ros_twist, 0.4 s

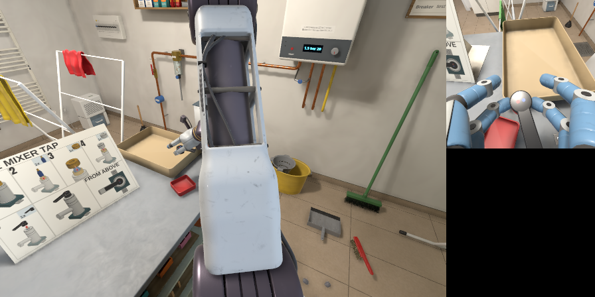R 690 -432 165, 77 -8 -63, -11 -99 -1, 53, tips 18 -35 147, 18 35 146, -18 20 145, -18 -20 145. Camera 194 112 643, 38 -73 -57, -89 -46 0

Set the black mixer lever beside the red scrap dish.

twist: {linear: {x: 0.101, y: 0.205, z: -0.138}, angular: {x: -0.01, y: 0.00, z: 0.33}}
gripper: {position: 0.054}
thumb: {thumb_x: 0.000, thumb_y: 0.000, thumb_z: 0.000}
index: {index_x: 0.000, index_y: 0.000, index_z: 0.000}
middle: {middle_x: 0.000, middle_y: 0.000, middle_z: 0.000}
ring: {ring_x: 0.000, ring_y: 0.000, ring_z: 0.000}
